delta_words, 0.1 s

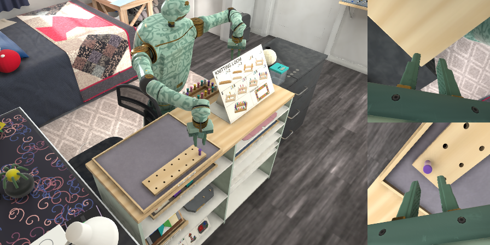R 56 964 926, 0 100 1, -98 0 -21, 29. L 319 949 1680, 0 100 1, -99 0 16, 28. Base. Camera 1050, -1 67 74, 100 2 0

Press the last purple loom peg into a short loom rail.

R right 3 near 14 tipnear 1 L right 0 B500500500
